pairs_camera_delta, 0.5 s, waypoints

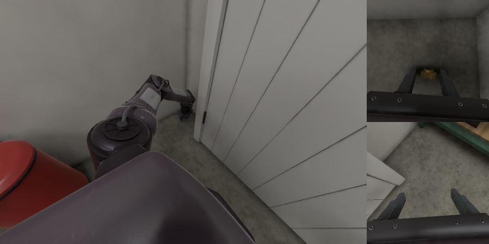R 497 544 139, 49 63 60, -16 74 -65, 92. L 4 -34 989, -8 39 92, 87 -42 25, 46. Base. Head 54 49. Camera 740, 0 -66 -75

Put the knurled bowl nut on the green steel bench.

R: position x=+0 y=+0 z=+0 | L: position x=+0 y=-1 z=+0 rotation rx=+0.1 ry=+0.0 rz=+0.0 grip=-30 | base forward=+0 left=+0 turn_left=+0.0 | head pan=-0.1 tilt=+0.0
